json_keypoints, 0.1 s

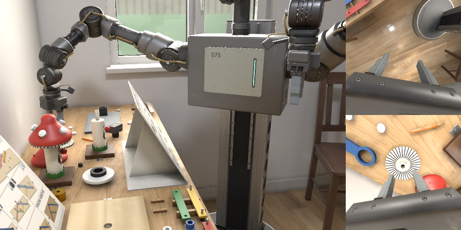R 332 -681 90, -1 0 -100, 5 100 0, 46. L 380 239 314, 0 0 -100, -100 3 0, 72. Camera 1247 305 518, -86 -42 -30, -44 90 -1
{"right": {"points": [333.3, -681.2, 209.7, 330.7, -713.4, 89.6, 334.2, -647.9, 89.9]}, "left": {"points": [379.7, 239.9, 434.1, 333.9, 240.6, 314.0, 425.7, 238.3, 314.1]}}

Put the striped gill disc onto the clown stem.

{"right": {"points": [333.3, -682.0, 198.9, 330.9, -714.9, 79.0, 334.4, -649.4, 78.9]}, "left": {"points": [380.0, 240.6, 433.7, 334.2, 241.4, 313.6, 426.0, 239.0, 313.7]}}
